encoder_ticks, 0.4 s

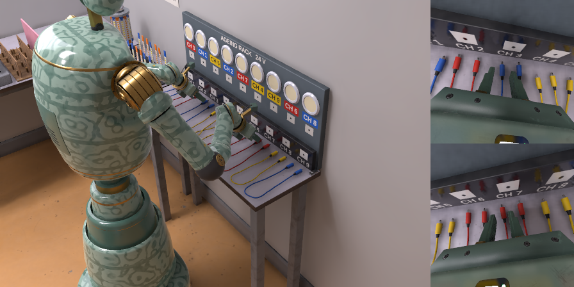R joints 28 30 -48 101 30 -77 70, 525 -171 38, 62 5 -78, 6 -100 -1, 27. L joints 35 38 -57 101 32 -72 75, 528 200 39, 63 -4 -77, -8 -100 -1, 33. Torso joints 342. Base. Camera -422 -1339 1149, 44 67 -60, 81 -58 -5
2370,2387,1504,3193,2388,1172,2846,27,2441,2483,1400,3200,2410,1232,2899,33,342,0,0,2048

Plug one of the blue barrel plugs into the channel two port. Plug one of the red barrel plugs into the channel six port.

2382,2366,1492,3121,2357,1232,2824,27,2446,2452,1390,3125,2380,1292,2875,33,342,0,0,2048
